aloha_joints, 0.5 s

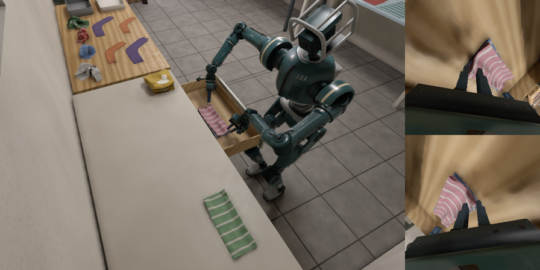R joints -16 89 -23 103 -66 35 -157, 351 -404 761, 26 42 -87, -47 -73 -49, 18. L joints 71 9 -110 104 40 -55 -34, 353 -111 763, 26 -41 -87, 47 -73 49, 18. Torso joints 368. Base. Camera 949 682 1879, -29 -57 -77, -90 44 1
[1.232, 0.155, -1.913, 1.815, 0.699, -0.958, -0.598, 0.16, -0.275, 1.557, -0.401, 1.795, -1.157, 0.603, -2.738, 0.17, 0.368, 0.000, 0.000, 0.000]

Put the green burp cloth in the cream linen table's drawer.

[1.355, 0.147, -1.865, 1.835, 0.926, -1.021, -0.682, 0.19, -0.236, 1.661, -0.356, 1.855, -1.212, 0.682, -2.579, 0.21, 0.369, 0.000, 0.000, 0.000]
